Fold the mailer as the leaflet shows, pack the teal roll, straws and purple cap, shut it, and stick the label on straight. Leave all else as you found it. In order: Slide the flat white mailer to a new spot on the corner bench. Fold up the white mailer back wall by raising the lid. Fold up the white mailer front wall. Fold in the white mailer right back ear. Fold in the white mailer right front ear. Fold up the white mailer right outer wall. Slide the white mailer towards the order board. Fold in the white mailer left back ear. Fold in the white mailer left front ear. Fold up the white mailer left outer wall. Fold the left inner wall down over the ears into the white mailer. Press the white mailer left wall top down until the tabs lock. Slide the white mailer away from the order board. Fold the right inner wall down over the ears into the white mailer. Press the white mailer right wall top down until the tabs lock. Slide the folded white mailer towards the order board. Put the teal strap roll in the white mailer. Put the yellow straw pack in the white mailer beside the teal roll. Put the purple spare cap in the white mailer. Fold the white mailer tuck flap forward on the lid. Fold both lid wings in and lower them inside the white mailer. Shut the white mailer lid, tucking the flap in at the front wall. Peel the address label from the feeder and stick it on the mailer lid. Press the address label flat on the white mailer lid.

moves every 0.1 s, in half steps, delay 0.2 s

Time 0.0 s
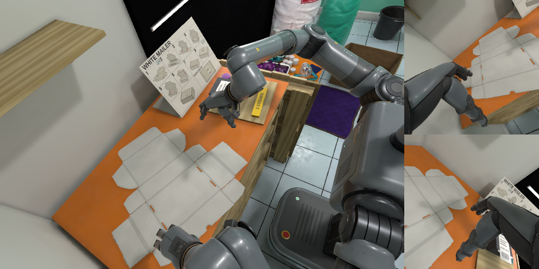C555 R492648368500600500412500548096t517487622i529606624m506607625r482607621e575617421 L469655271501600501588500452096t517513622i529394623m506393625r482393621e541665215

hold
R500496500 L500496500
R500488500e500488500 L500488500e500488500
R500478500e500476500 L500478500e500478500
R502468500e500466500 L502468500e502468500
R502458500e500460500 L502458500e500460500
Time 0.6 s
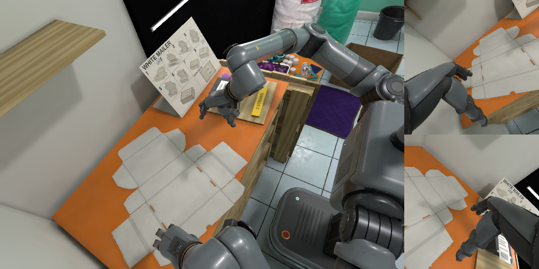C555 R492646368500600500412500548096t517487622i529606624m506607625r482607621e575614421 L469652271501600501588500452096t517513622i529394623m506393625r482393621e541663215

R500448500e500454498 L500448500e496452500
R500450500e500456498 L500450500e496454500
R500458500e500460500 L500458500e498458500
R500460500e500462500 L500460500e500460500
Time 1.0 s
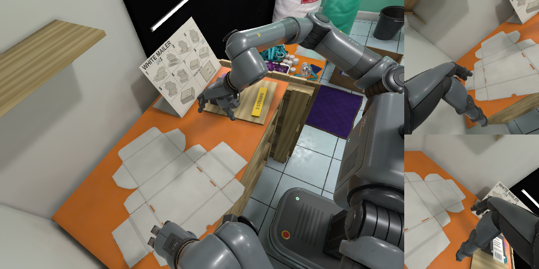C555 R492635368500600500412500548096t517487622i529606624m506607625r482607621e575605421 L469642271501600501588500452096t517513622i529394623m506393625r482393621e540653215

R500462500e500462500 L500462500e500462500
R502464500e500464502 L502464500e502464500
R502462500e500460502 L502462500e502462500
R500456500e500456500 L500454500e500456500
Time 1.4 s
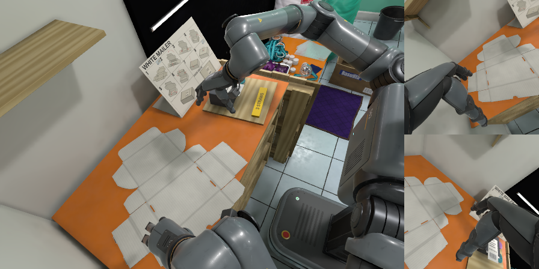C555 R492627368500600500412500548096t517487622i529606624m506607625r482607621e575597421 L469633271501600501588500452096t517513622i529394623m506393625r482393621e540645215

R500454500e500454498 L500454500e498454500
R500458500e500458500 L500460500e500460500
R500460500e500460500 L500460500e500460500
R500460500e500460500 L500460502e500460500
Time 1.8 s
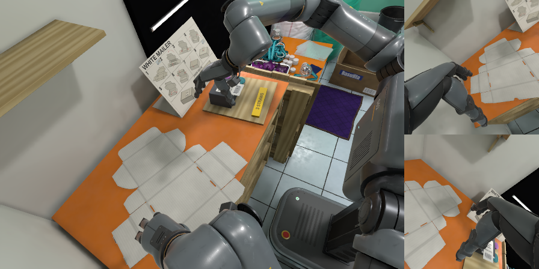C555 R492618368500600500412500548096t517487622i529606624m506607625r482607621e575587421 L469624271501600501588500452096t517513622i529394623m506393625r482393621e540636215

R500460500e500460500 L500460502e500460500
R500460500e500460500 L502458500e500460500
R502462500e500462500 L502462500e502462500
R502462500e500462500 L500462500e502462500
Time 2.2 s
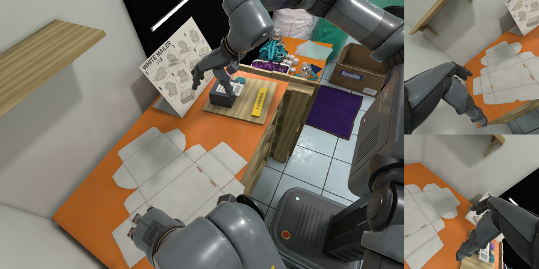C555 R492609368500600500412500548096t517487622i529606624m506607625r482607621e575579421 L469615271501600501588500452096t517513622i529394623m506393625r482393621e540627215

R500460500e500460500 L500460500e500460500
R500462500e500460500 L500462500e502462500
R500470500e500464502 L500470500e506466500
R500482500e500476502 L500482500e504478500
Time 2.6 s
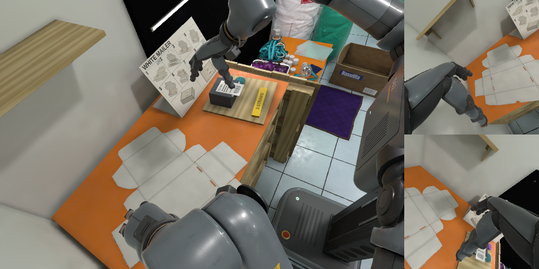C555 R492600368500600500412500548096t517487622i529606624m506607625r482607621e575570421 L469607271501600501588500452096t517513622i529394623m506393625r482393621e540618215

hold
hold
hold
hold
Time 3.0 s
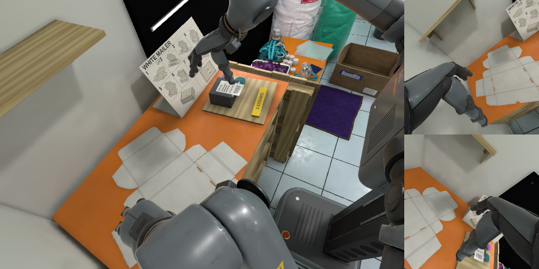C555 R492598368500600500412500548096t517487622i529606624m506607625r482607621e575567421 L469605271501600501588500452096t517513622i529394623m506393625r482393621e541616215

hold
L502498500 E497501
E479505
E450511
E421518
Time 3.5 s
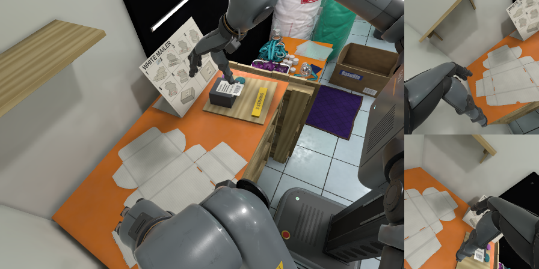C555 R492598368500600500412500548096t517487622i529606623m506607625r482607621e575567421 L469605271501600501588500452096t517513622i529394623m506393625r482393621e541616215

E408521
E417519
E445512
hold
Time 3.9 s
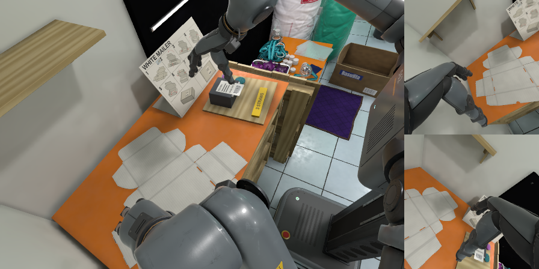C555 R492598368500600500412500548096t517487622i529606624m506607625r482607621e575567421 L469605271501600501588500452096t517513622i529394623m506393625r482393621e541616215

hold
hold
hold
hold
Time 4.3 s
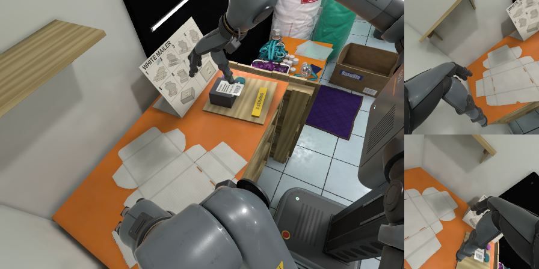C555 R492598368500600500412500548096t517487622i529606623m506607625r482607621e575567421 L469605271501600501588500452096t517513622i529394623m506393625r482393621e541616215

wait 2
R501502497497500499500
R501510487491498499500
R499518472482496499500
R501526456473494498500
R504532440462494498500e495532509
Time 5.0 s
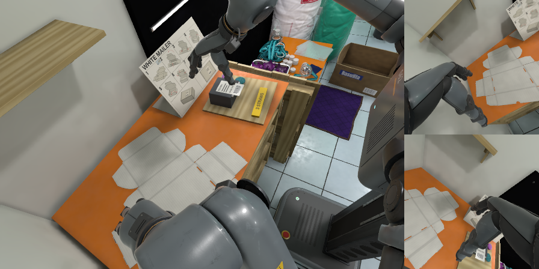C555 R492600366500600495412502547096t517487622i529606623m506607625r482607621e574569421 L469605271501600501588500452096t517513622i529394623m506393625r482393621e541616215

R506534426451494496500e496540510
R512528413439496495500e496552512
R517520404429498490500e496564512
R519504399419502488500e498574512
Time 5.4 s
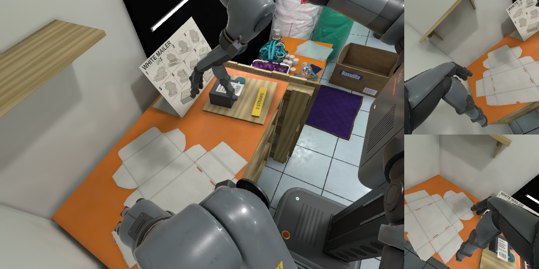C555 R493606351503594465410518540096t517487622i529606623m506607625r482607621e573578423 L469605271501600501588500452096t517513622i529394623m506393625r482393621e541616215

R520484401409506483500e503582512
R516462413399512476500e509588511
R509440433390518469500e514598507
R500422463383524464500e521606504
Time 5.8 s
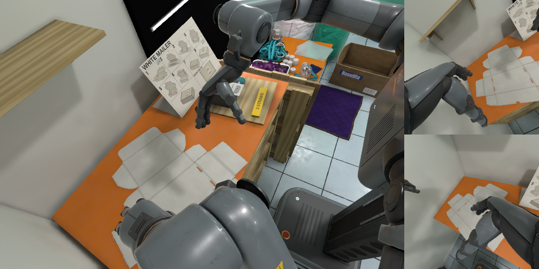C555 R497604328509555417414546521096t517487622i529606623m506607625r482607621e573594425 L469605271501600501588500452096t517513622i529394623m506393625r482393621e541616215

R485410495380530456500e525602498
R473408524378530451500e529600492
R464416543378530446500e525594481
R458436556382526440500e521588472
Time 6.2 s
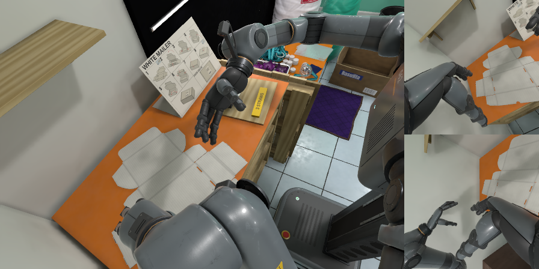C555 R495584322495473404432572483096t517487622i529606623m506607625r482607621e578615425 L469605271501600501588500452096t517513622i529394623m506393625r482393621e541616215

R455460564385524437500e518580465
R449488571388524433500e516574461
R449520575391522430500e517568456
R453554575392520428500e520566455
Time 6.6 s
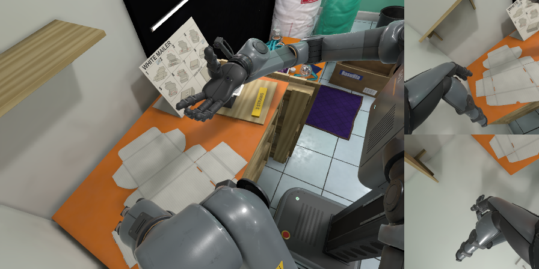C555 R484570336455421459455560434096t517487622i529606623m506607625r482607621e582632418 L469605271501600501588500452096t517513622i529394623m506393625r482393621e541616215

R457594569399520423500e522562454
R469618562401520422500
R488640555402522419500
R507658549404524418500e538554456
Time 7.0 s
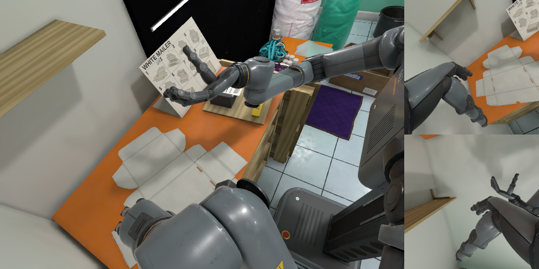C555 R473585354416452523465517408096t517487622i529606623m506607625r482607621e586645409 L469605271501600501588500452096t517513622i529394623m506393625r482393621e541616215

R529668544406526420500e547550461
R550670542410532423500e554548463
R568662533414536427500e556544464
R578646522422536432500e556538464
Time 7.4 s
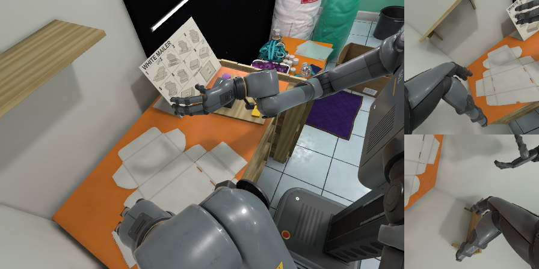C555 R476623366417532546446477419096t517487622i529606623m506607625r482607621e596656400 L469605271501600501588500452096t517513622i529394623m506393625r482393621e541616215

R584628511431536438500e553532465
R585608502441534442500e547526468
R580588495451532449500e542520470
R572570492458528457500e535516475
